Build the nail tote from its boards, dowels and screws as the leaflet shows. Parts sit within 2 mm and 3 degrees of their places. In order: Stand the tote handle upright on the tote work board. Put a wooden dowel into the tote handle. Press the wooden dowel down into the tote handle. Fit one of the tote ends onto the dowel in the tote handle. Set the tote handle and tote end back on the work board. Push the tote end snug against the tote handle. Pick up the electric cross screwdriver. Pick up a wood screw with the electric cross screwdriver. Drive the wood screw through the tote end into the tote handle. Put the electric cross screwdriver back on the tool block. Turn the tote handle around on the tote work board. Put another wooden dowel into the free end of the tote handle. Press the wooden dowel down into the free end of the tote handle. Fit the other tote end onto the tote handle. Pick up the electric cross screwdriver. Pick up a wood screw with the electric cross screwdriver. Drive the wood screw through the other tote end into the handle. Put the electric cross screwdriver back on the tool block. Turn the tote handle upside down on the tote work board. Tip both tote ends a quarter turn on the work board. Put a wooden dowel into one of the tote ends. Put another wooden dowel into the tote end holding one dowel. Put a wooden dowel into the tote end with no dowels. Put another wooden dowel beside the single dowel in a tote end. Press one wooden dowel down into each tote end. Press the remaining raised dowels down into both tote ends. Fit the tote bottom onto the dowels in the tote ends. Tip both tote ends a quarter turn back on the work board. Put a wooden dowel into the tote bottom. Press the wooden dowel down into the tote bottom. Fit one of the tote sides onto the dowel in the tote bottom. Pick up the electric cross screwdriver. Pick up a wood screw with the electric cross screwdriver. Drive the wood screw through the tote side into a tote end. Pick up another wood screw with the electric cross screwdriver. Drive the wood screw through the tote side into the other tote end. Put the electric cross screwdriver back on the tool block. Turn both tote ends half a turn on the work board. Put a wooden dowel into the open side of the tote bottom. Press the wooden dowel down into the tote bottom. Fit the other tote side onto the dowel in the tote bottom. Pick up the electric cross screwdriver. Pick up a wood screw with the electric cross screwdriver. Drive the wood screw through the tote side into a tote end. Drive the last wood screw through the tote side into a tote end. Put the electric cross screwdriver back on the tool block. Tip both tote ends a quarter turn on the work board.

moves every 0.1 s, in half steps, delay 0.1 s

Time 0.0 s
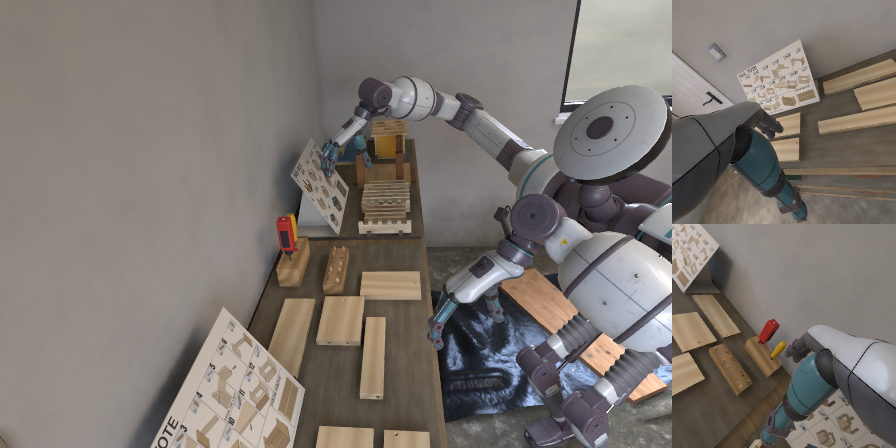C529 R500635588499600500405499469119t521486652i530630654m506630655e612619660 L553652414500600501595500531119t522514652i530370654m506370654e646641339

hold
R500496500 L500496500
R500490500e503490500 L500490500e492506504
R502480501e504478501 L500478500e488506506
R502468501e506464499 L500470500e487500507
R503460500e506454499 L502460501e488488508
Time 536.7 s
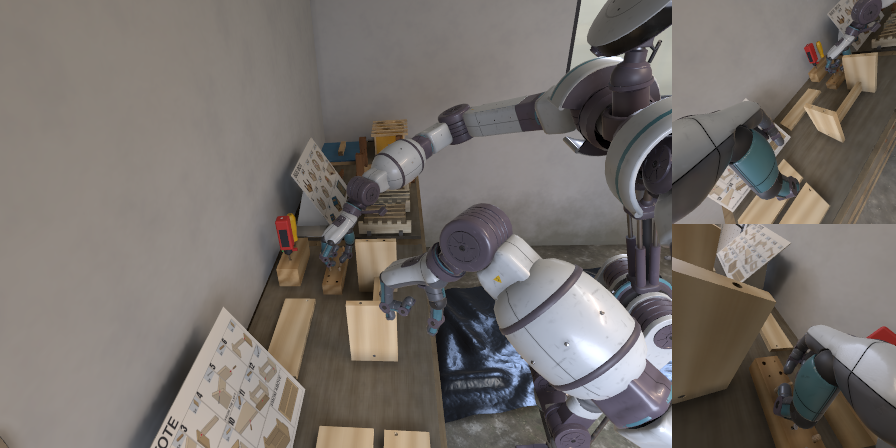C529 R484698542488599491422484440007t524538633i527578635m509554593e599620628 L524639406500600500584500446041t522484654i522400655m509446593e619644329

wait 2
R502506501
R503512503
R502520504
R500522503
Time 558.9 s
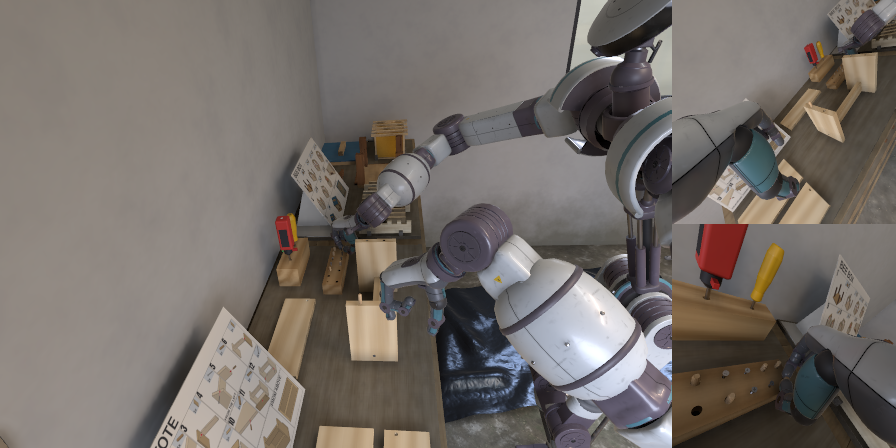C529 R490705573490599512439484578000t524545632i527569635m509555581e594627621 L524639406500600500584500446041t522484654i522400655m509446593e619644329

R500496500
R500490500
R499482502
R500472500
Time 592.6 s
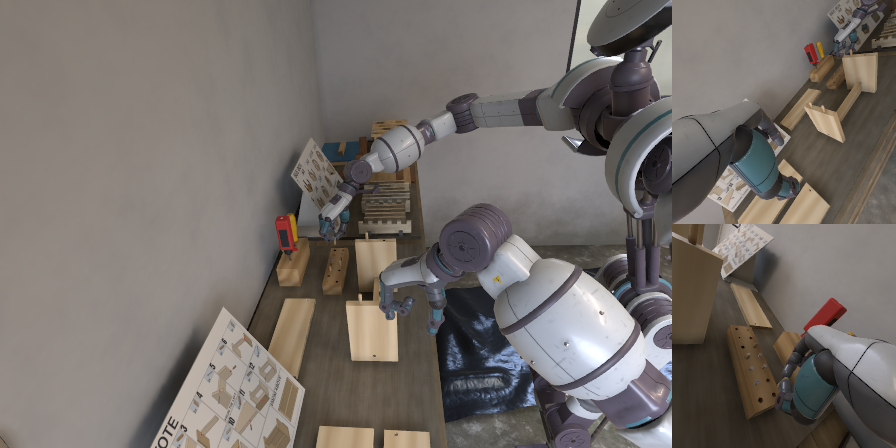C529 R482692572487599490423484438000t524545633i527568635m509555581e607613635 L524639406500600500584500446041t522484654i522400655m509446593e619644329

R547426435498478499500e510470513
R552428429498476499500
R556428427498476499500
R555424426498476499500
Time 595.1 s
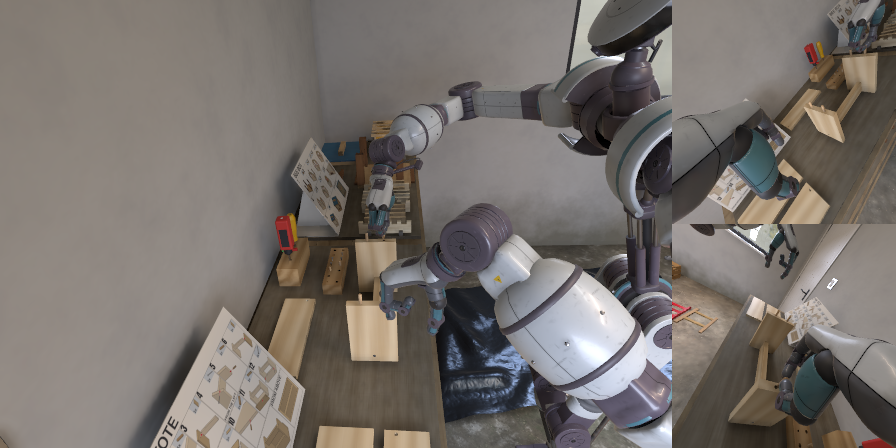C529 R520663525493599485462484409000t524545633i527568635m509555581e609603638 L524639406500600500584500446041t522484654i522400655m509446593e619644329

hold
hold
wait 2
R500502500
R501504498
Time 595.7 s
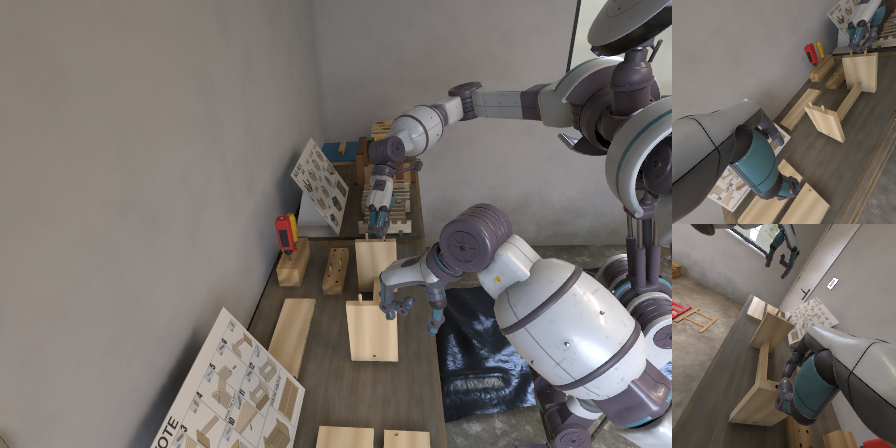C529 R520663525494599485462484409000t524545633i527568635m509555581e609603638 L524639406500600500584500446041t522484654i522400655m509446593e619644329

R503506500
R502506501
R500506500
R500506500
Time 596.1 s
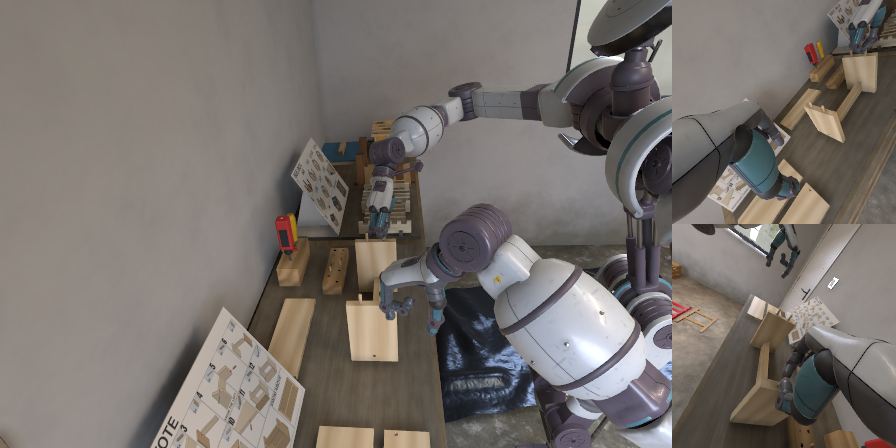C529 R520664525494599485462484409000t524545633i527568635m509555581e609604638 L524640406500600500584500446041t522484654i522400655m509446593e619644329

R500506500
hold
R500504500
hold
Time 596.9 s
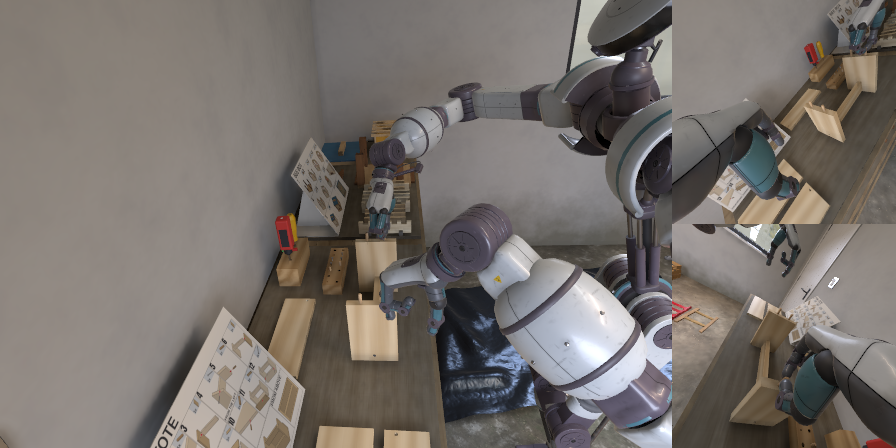C529 R520665525494599485462484409000t524545633i527568635m509555581e609604638 L524640406500600500584500446041t522484654i522400655m509446593e619644329

hold
hold
hold
hold
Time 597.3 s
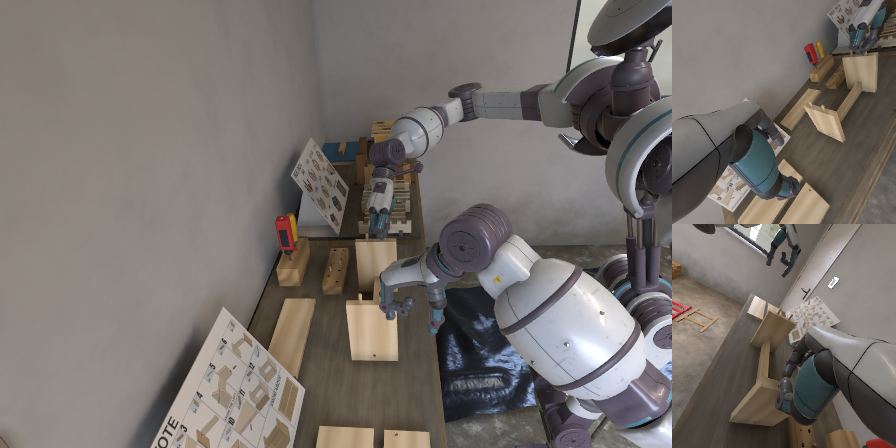C529 R520665525494599485462484409000t524545633i527568635m509555581e609604638 L524639406500600500584500446041t522484654i522400655m509446593e619644329

hold
hold
hold
hold
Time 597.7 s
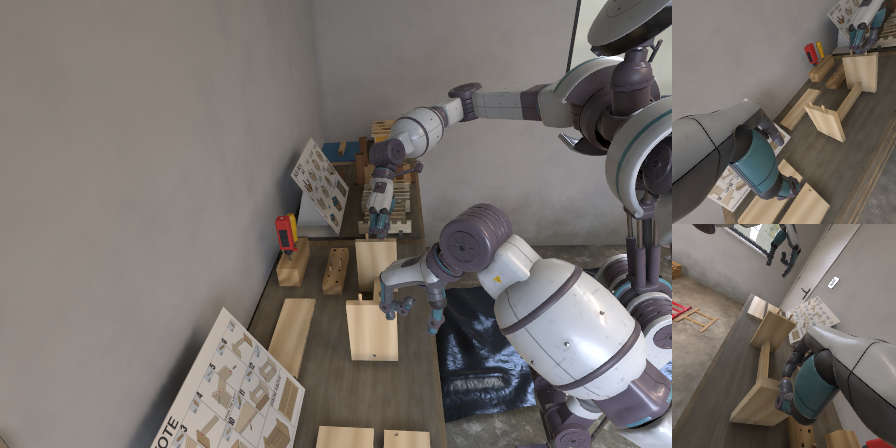C529 R520665525494599485462484409000t524545633i527568635m509555581e609604638 L524639406500600500584500446041t522484654i522400655m509446593e619644329

hold
hold
Rt500502499i500498499
Rt500501500i500499500
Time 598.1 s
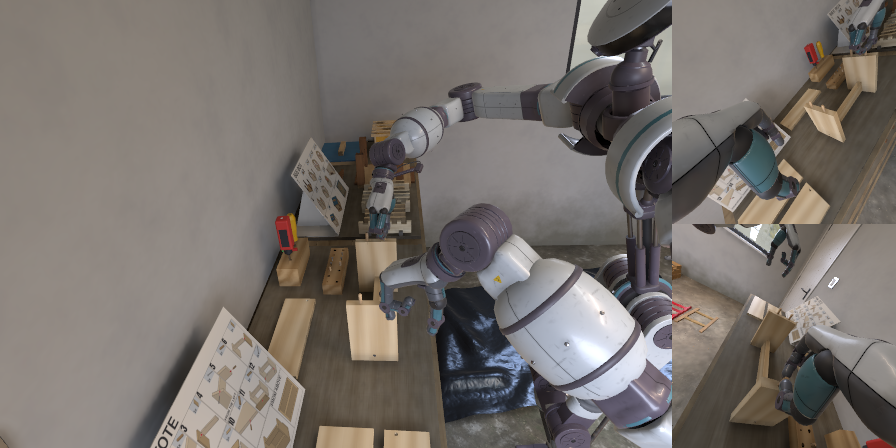C529 R520665525494599485462484409000t524545633i527568635m509555581e609604638 L524639406500600500584500446041t522484654i522400655m509446593e619644329

Rt500499500i500501500
hold
Rt500498500i500501500
Rt500498500i500501500
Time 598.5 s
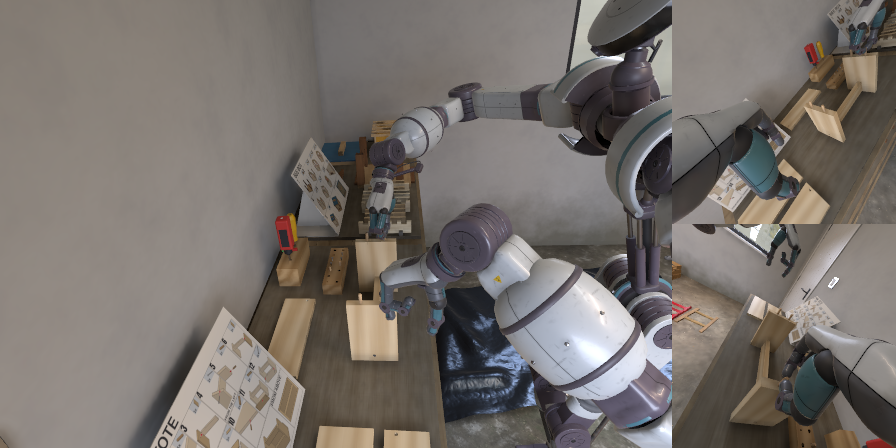C529 R520665525494599485462484409000t524544633i527570636m509555581e609604638 L524639406500600500584500446041t522484654i522400655m509446593e619644329

Rt500494500i499506500m500500501
Rt500494500i498510499m500499506
Rt500496500i499507499m500500507
Rt500499500m500500507
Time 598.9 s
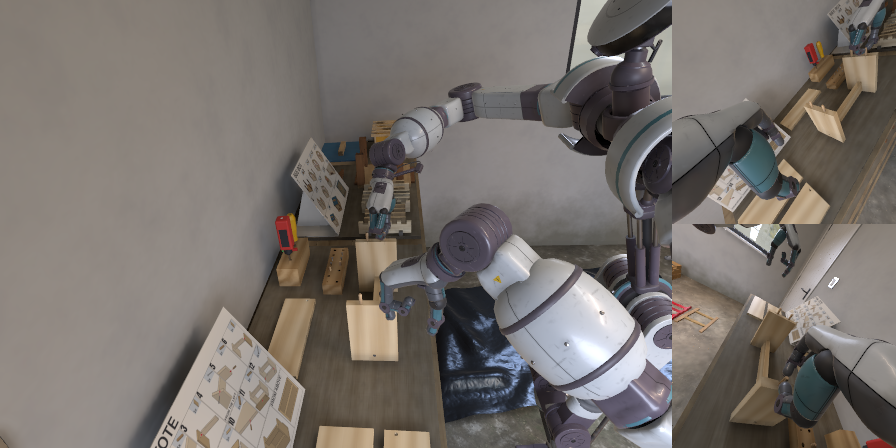C529 R520665525494599485462484409005t524539633i527575635m509555583e609604638 L524639406500600500584500446041t522484654i522400655m509446593e619644329

R500496500t500501500m499500506
R500488500
R500476500m500500503
R500464500
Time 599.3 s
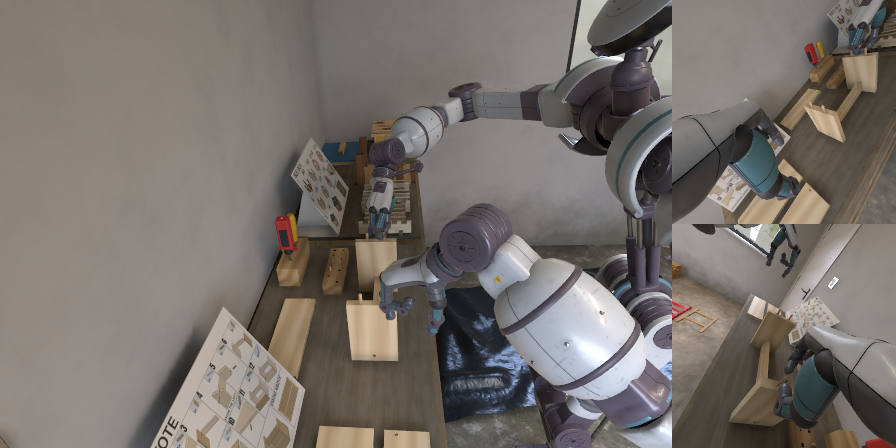C529 R520664525494599485462484409007t524538633i526578635m508554591e609604638 L524639406500600500584500446041t522484654i522400655m509446593e619644329

R500454500m500500501
R500450500
R500456500
R500470500
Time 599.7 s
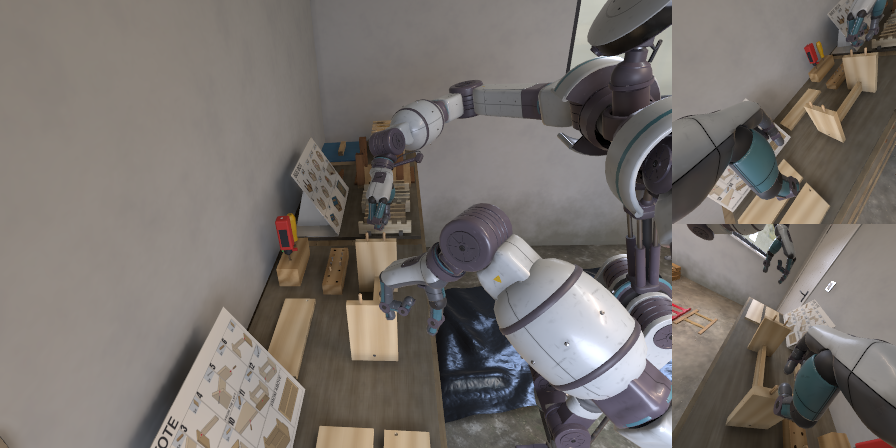C529 R520656525493599485462483409007t524539633i526578635m508554593e609601639 L524639406500600500584500446041t522484654i522400655m509446593e619644329

R500482500
R500492500
hold
hold
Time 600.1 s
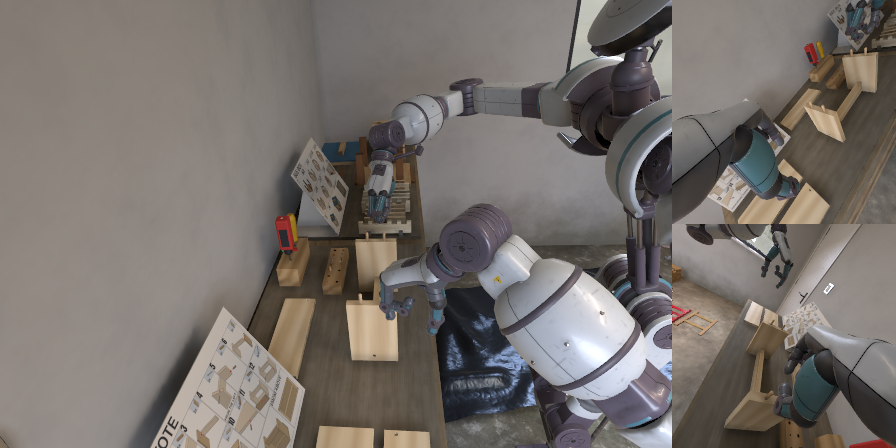C529 R520651525494599485462484409007t524539633i526578635m508554593e609600639 L524640406500600500584500446041t522484654i522400655m509446593e619644329

Ri500500501
Rt501496505i499504506m500500505
Rt500482516i499520517m499502523
Rt500464520i501539519m498527550
Rt499458515i502541512m498567555
Rt500468505i505531502m499565537
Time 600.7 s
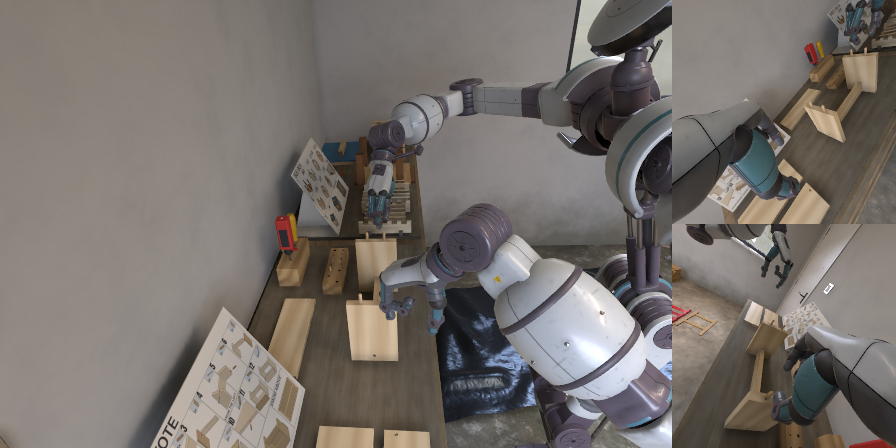C529 R520651525494599485462484409036t524522648i525599652m507557618e609600639 L524639406500600500584500446041t522484654i522400655m509446593e619644329

Rt498482499m500546512
Rt498492498m500522500
hold
Rt499497499
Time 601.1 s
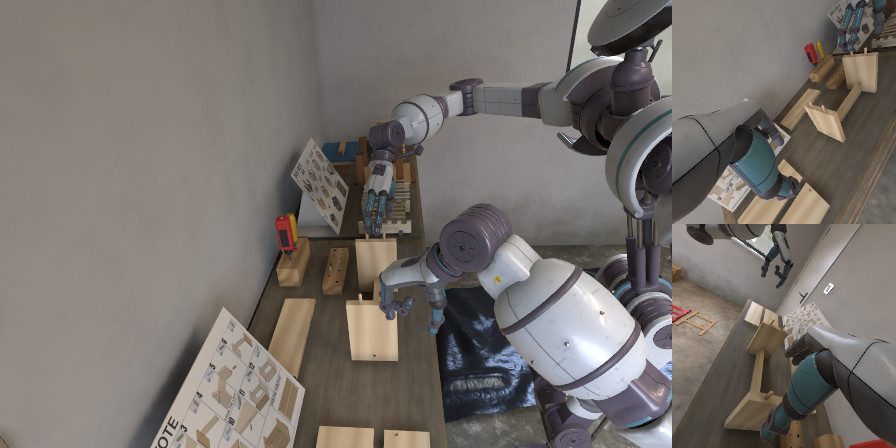C529 R520651525494599485462484409117t522489653i530628654m506624655e609600639 L524639406500600500584500446041t522484654i522400655m509446593e619644329

hold
Lt500503500i500495501m500500505
Lt500512501i502485501m499498524
Lt500522500i506480501m498473550
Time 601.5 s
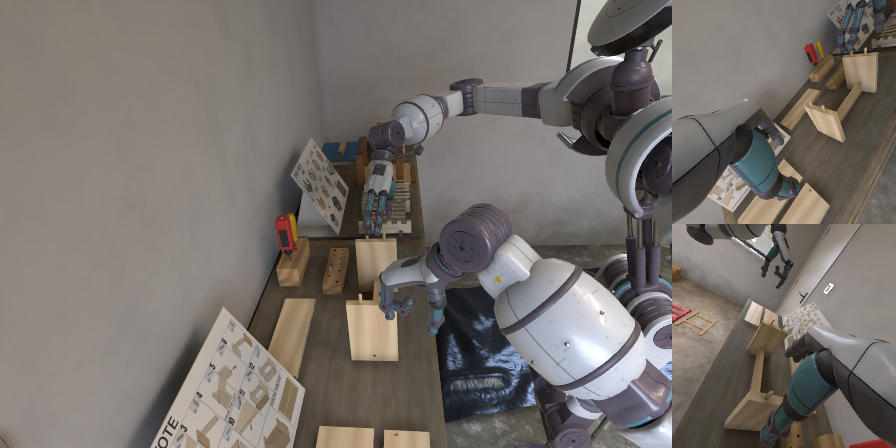C529 R520651525494599485462484409119t522486652i530628654m506630655e609600639 L524639406500600500584500446043t522485654i522397655m509446596e619644329

Lt500525498i507476498m497434554
Lt500519497i506484497m498435536
Lt500510498i503492498m500455512
Lm500478500
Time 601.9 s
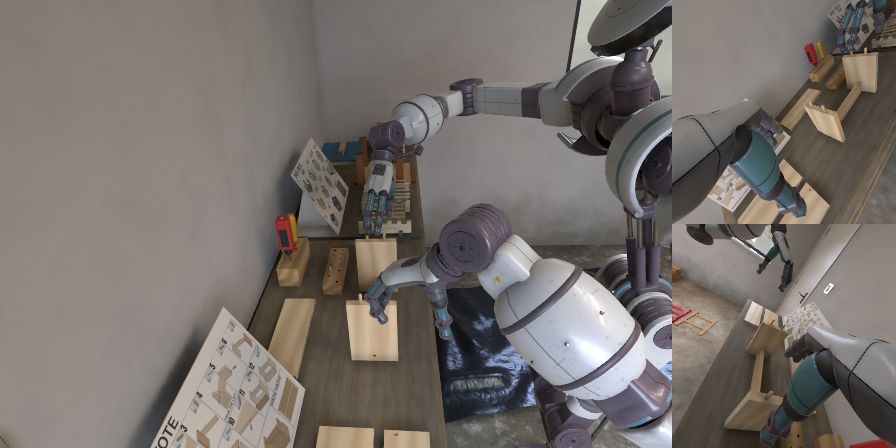C529 R520651525494599485462484409119t522486652i530628654m506630655e609600639 L524640406500600500584500446112t522512652i529373654m505385655e619644329

hold
Lm500493500
R500498500 L500500503
R500484500497496500500 L497500513501508498500
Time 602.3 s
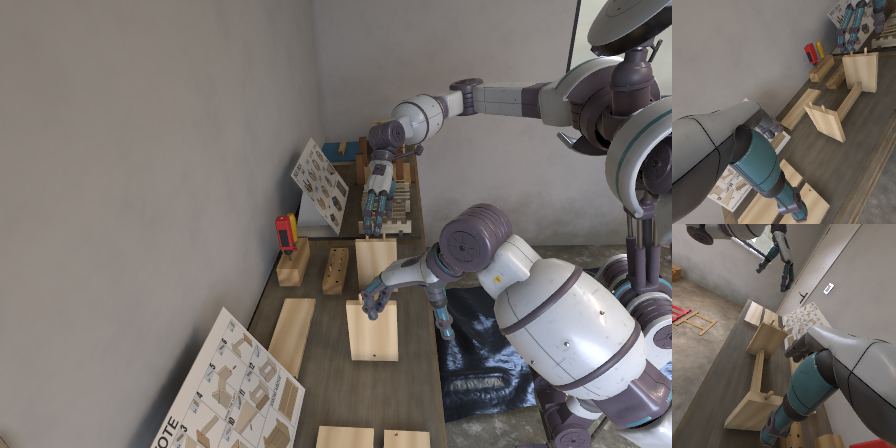C529 R520651525494599485462484409119t522486652i530628654m506630655e609600639 L524639406500600500584500446119t521514652i530371654m506370654e619644329

R501468498493492502500 L496500527503518500500
R503452490485488503500e507496503 L493498551506532499500
R508452481478482505500e506504502 L491498572508542499500
R510476475474478507500 L486496584511550499500
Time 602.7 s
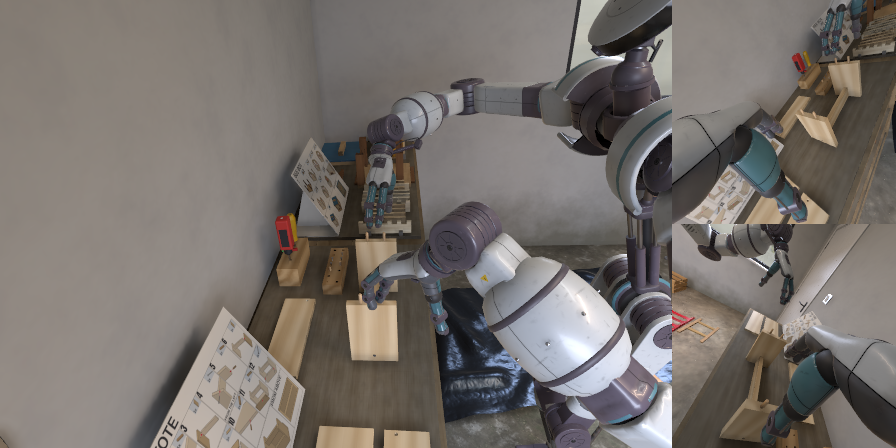C529 R521644523493597478468477408119t522486652i530628654m506630655e610599639 L523639414501600502575501434119t521514652i530371654m506369655e615645331

R511520473474478507500 L486502591513554497500
R508562478473480504500 L484506590516554500500e430536562
R503584487475482506500 L487516587517554501500e440544568
R502592494482486503500 L488534582522552502500
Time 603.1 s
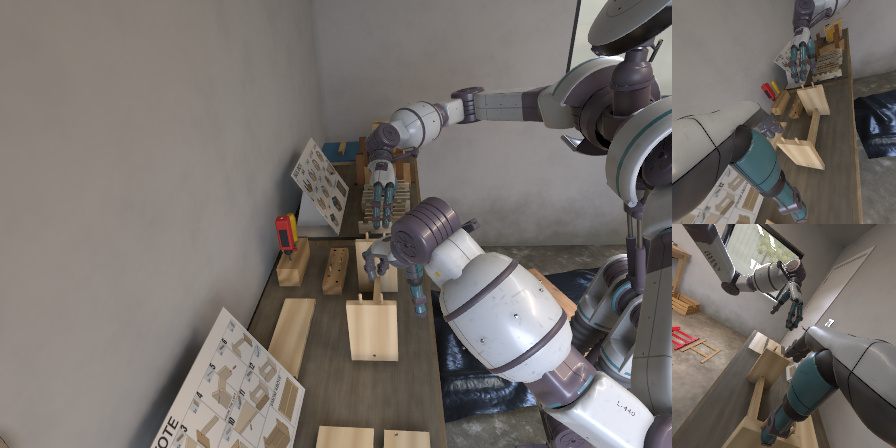C529 R523649517493592460483460410119t522486652i530628654m506630655e611607638 L520640432503599510546508412119t521514652i530370654m506369655e601649341

R501578498487490503500 L489542578525552504500
R500556500 L490550574529548505500
R501538498 L489554571532544508500
L490558569534538509500
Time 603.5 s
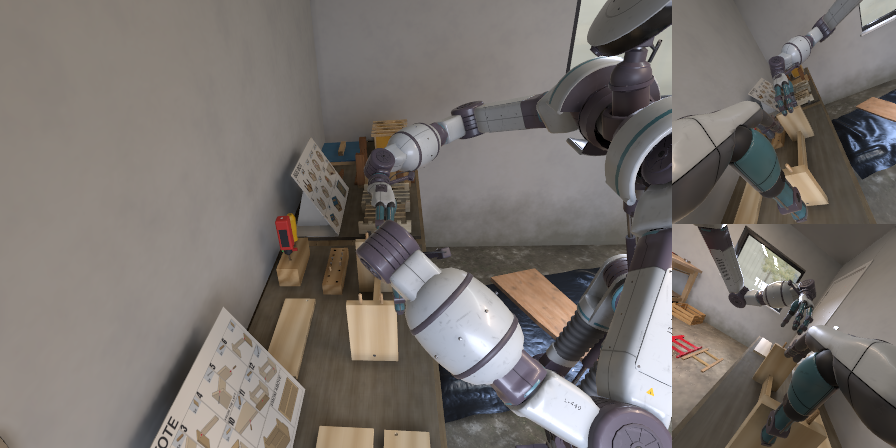C529 R523663517494588453489453413119t522486652i530628654m506630655e612619636 L518648448506596526512525404119t521514652i530370654m506369655e593659354

R502506501 L491558562534532512500
L495560547528522510500
L496558530519512508500
L499546514509504505500
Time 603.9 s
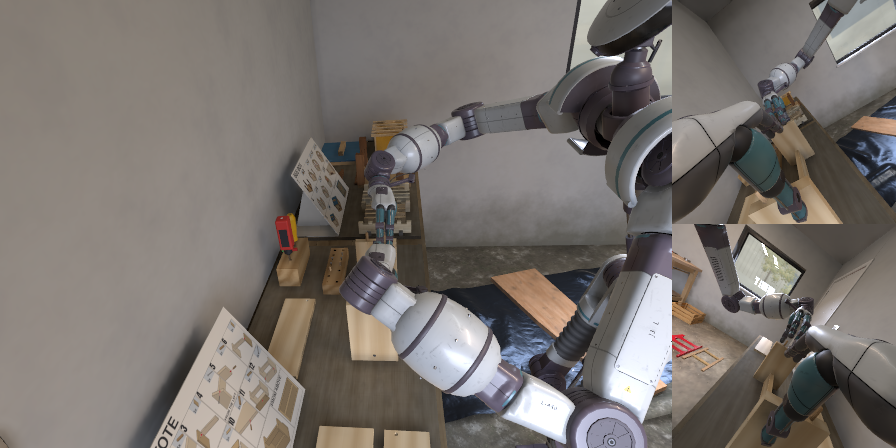C529 R523664517494588453489453412119t522486652i530628654m506630655e612620635 L517660460507589544491545411119t521514652i530370654m506369655e595671367

L499530504
L500516500
hold
L500502500500500500500
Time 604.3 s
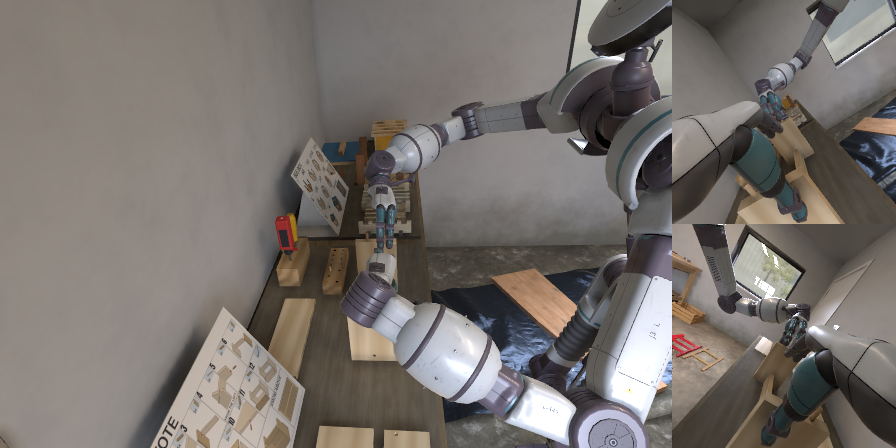C529 R523664517494588453489453412119t522486652i530628654m506630655e612620635 L516666461506588547490547412119t521514652i530370654m506369655e598674369

hold
hold
R501510498e498498499 L501510498
R501522498e498504499 L503520497
R500536500e501514496 L501536496
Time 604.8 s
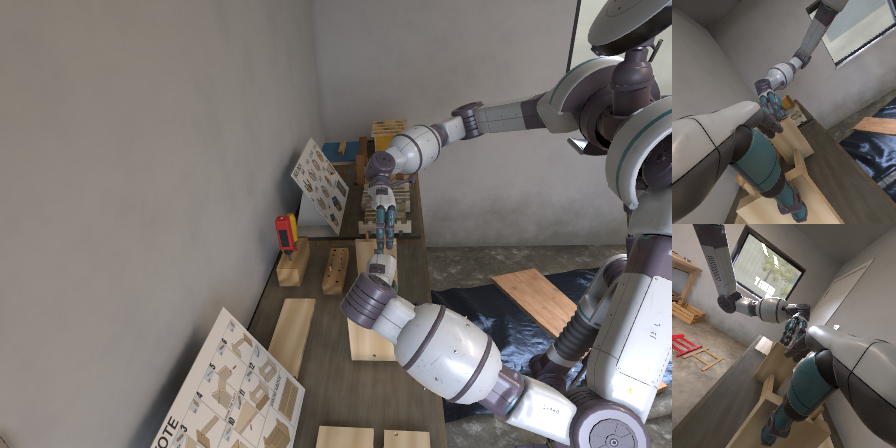C529 R523665517494588453489453412119t522486652i530628654m506630655e612620635 L517667461506588547489547412119t521514652i530370654m506369655e598674369

R502548501e502522494 L501546496
R502548501e505520494 L501548496
R504548501e502518494 L503546497
R503538500 L501536498
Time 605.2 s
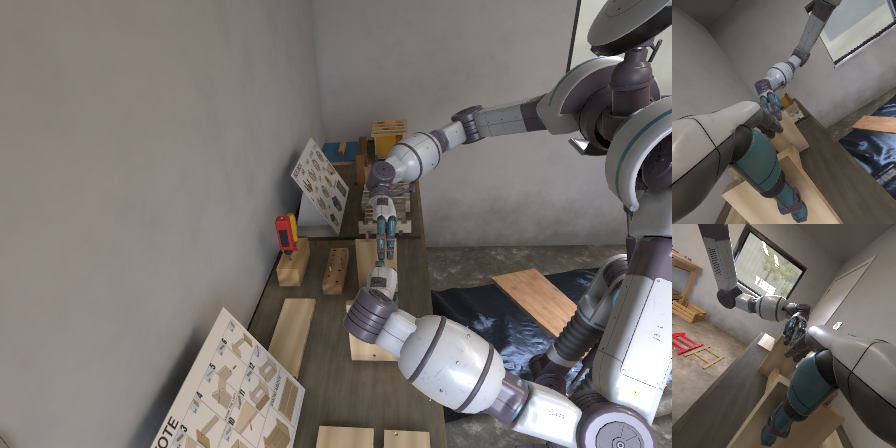C529 R523675517494588453489453412119t522486652i530628654m506630655e613624634 L517676460506588547490547412119t521514652i530370654m506369655e601677370

R500528500 L501528498
R500518500 L500520500
R500512500 L500514500
hold
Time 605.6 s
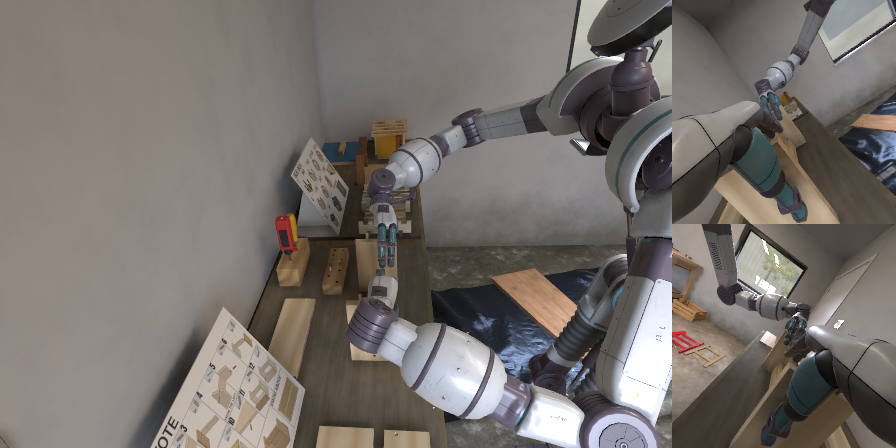C529 R524680517494588453489453412119t522486652i530628654m506630655e613626634 L517681460506588547489547412119t521514652i530370654m506369655e604678370

hold
hold
hold
R500502500 L500502500
R500506500 L500504500
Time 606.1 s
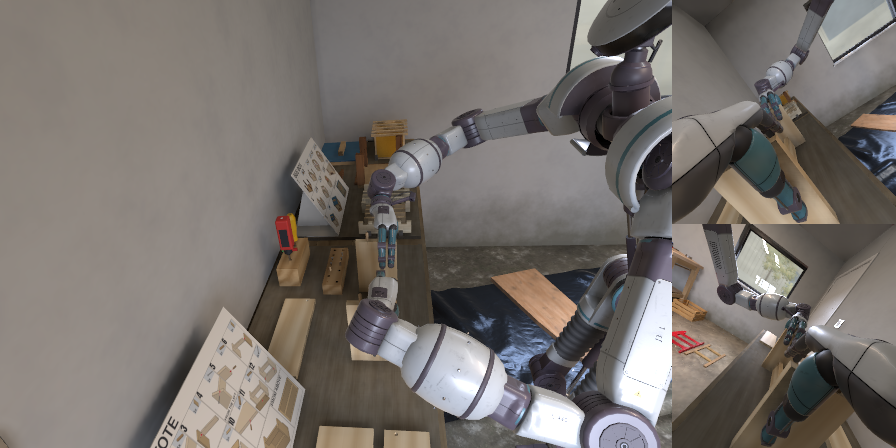C529 R524680517494588453489453412119t522486652i530628654m506630655e613627633 L517682460506588547490547412119t521514652i530370654m506369655e604678370

R500510500 L500508500
R500512500 L500512500
R500512500 L500512500
R500512500 L500512500
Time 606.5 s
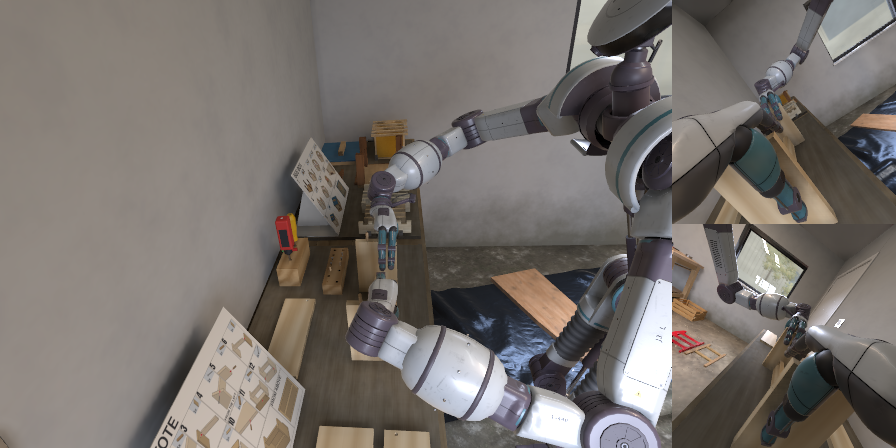C529 R524682517494588453489453412119t522486652i530628654m506630655e613628633 L517683460506588547490547412119t521514652i530370654m506369655e604679370

R499512502 L500510500
R499512502 L500512500
R499512502
hold
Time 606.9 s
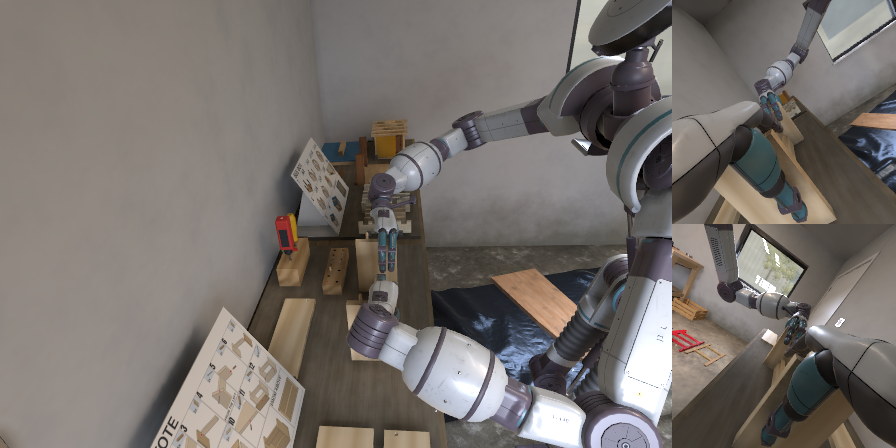C529 R524684517494588454489453412119t522486652i530628654m506630655e613628633 L517684460505588546489547412119t521514652i530370654m506369655e605679370

hold
R498508499
hold
hold
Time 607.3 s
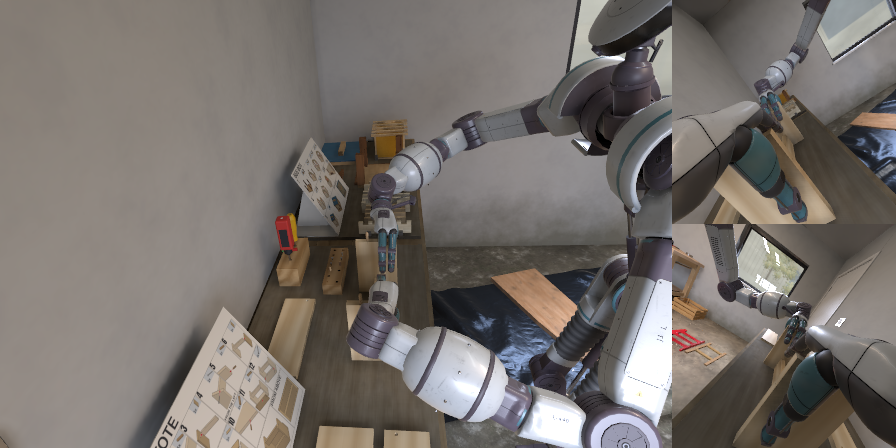C529 R524684517494588454489453412119t522486652i530628654m506630655e613629633 L517685460505589546489546412119t521514652i530370654m506369655e605679370

hold
R500510500 L499510502
R500516500 L499514502
R498522499 L499520502
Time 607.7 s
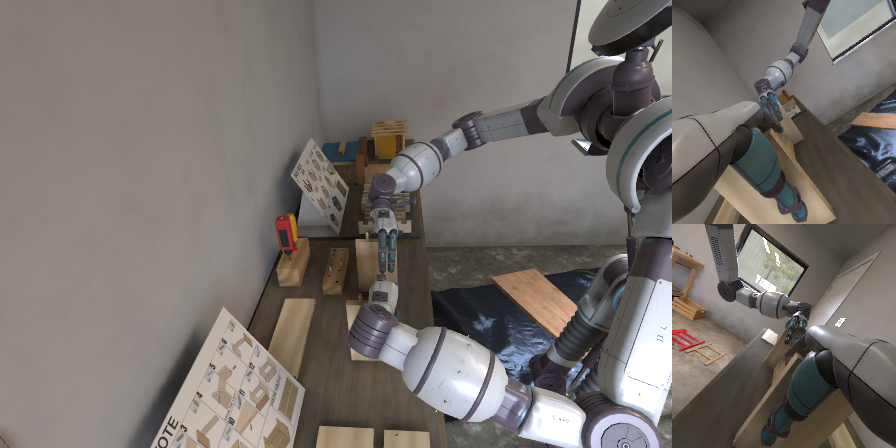C529 R524684517494588454489453412119t522486652i530628654m506630655e613629633 L517685460505589546489546412119t521514652i530370654m506369655e605679370

R498524499 L499524502
R498528499 L499526502
R498530499 L499530502
R498534499 L497532500
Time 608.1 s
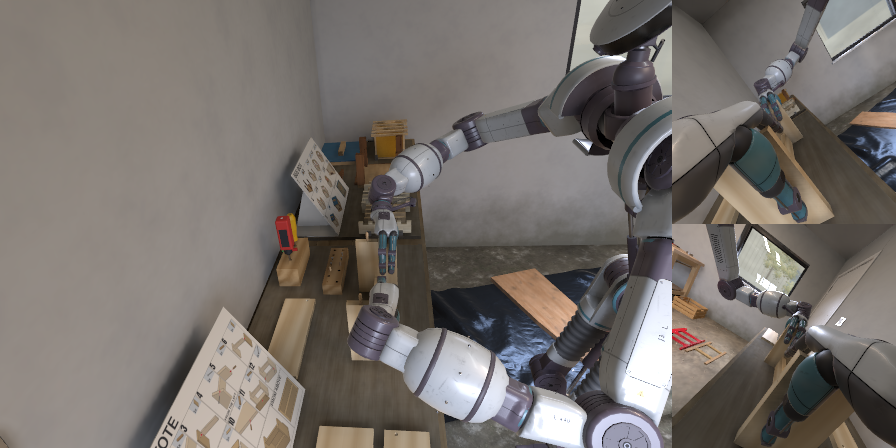C529 R524686517493589454489454412119t522486652i530628654m506630655e613629632 L517686460505589546489546412119t521514652i530370654m506369655e605679371

R498536499 L496534502
R498538499 L497536503
R498538499 L497536503
R500538497 L497538503
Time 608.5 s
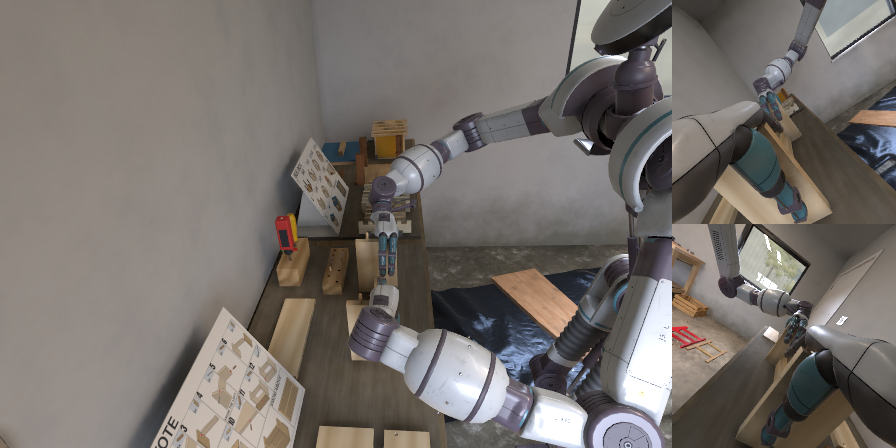C529 R524687517493589455490455412119t522486652i530628654m506630655e613630632 L517688460504589545489545412119t521514652i530370654m506369655e605679371

R500540497 L497538503
R498540496 L497538503
R498540496 L497538503
R498540496 L496540505
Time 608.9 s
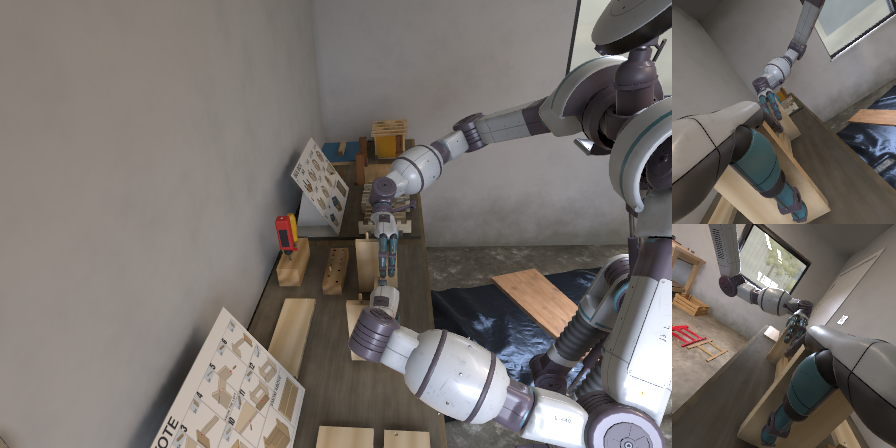C529 R524688517493589456489455411119t522486652i530628654m506630655e613630631 L517689460504589545489545411119t521514652i530370654m506369655e605679371

hold
R498540496
hold
hold
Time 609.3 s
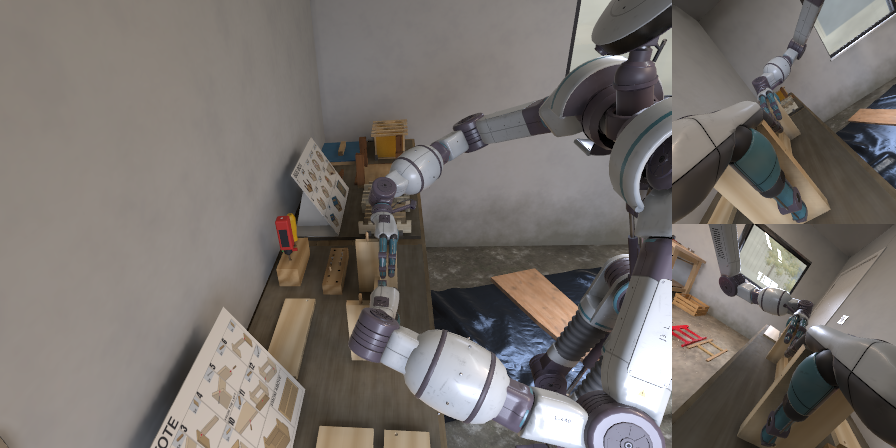C529 R524688518493589456489455411119t522486652i530628654m506630655e612630631 L517689459504590544489544411119t521514652i530370654m506369655e605679371

hold
R500540497
hold
hold
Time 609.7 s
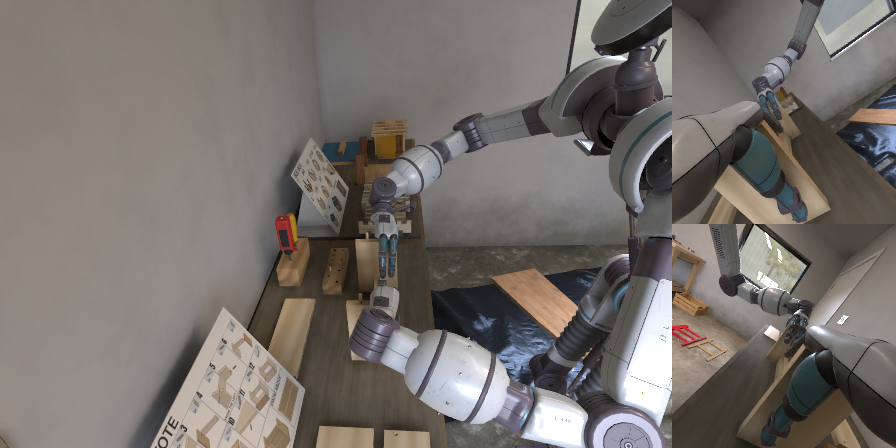C529 R524688518493589456490455411119t522486652i530628654m506630655e612630631 L517689459504590544489544411119t521514652i530370654m506369655e605679371

R498540496
hold
L497538503
R500544497 L497542503
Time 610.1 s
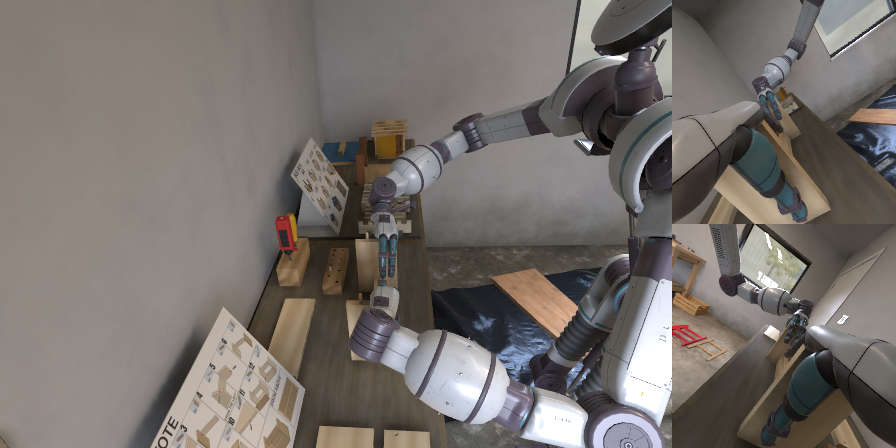C529 R523688518493589456490455411119t522486652i530628654m506630655e612630631 L517689460504590544489545411119t521514652i530370654m506369655e605679371

R500546497 L497544503
R500548497 L499546504
R498550496 L499548504
hold
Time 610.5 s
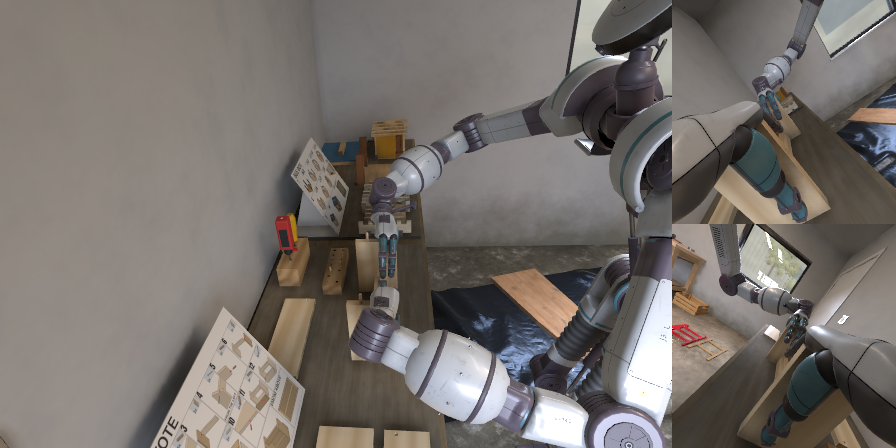C529 R523688518493590456490456411119t522486652i530628654m506630655e612630631 L517689459504590544488544411119t521514652i530370654m506369655e605679371

hold
L496546505
hold
hold
